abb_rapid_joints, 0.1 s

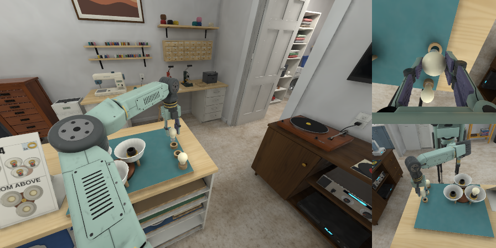R joints -27 113 89 79 67 95 -65, 776 -147 135, 0 0 -100, 20 -98 0, 44. Torso joints 618. Base. Camera 240 -31 529, 79 -29 -54, -34 -94 0
MoveAbsJ [-27.3,113.1,89.4,79.5,67.3,94.6,-64.6], vmax, fine, tool0;
g_MoveTo 43.5;
Set_torso [618.3];
Set_base [0.0,0.0,0.0];

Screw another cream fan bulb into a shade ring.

MoveAbsJ [-30.1,115.7,85.7,77.5,65.3,99.3,-84.8], vmax, fine, tool0;
g_MoveTo 34.3;
Set_base [-0.1,0.1,0.0];
